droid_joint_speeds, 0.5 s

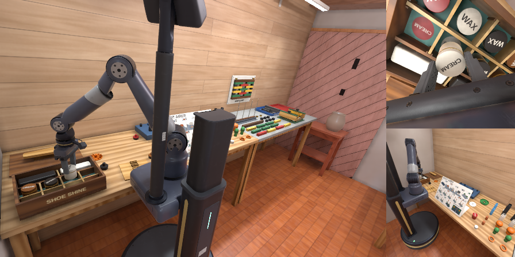R joints -58 43 88 0 49 5, 308 391 105, 0 0 -100, -80 60 0, 49. Torso joints 505. Base. Camera -588 481 688, 68 -62 -39, -62 -77 12

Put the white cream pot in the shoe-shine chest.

[0.00, 0.15, 0.01, 0.00, -0.16, 0.00, 0.61, 0.000, 0.000, 0.000, 0.000]
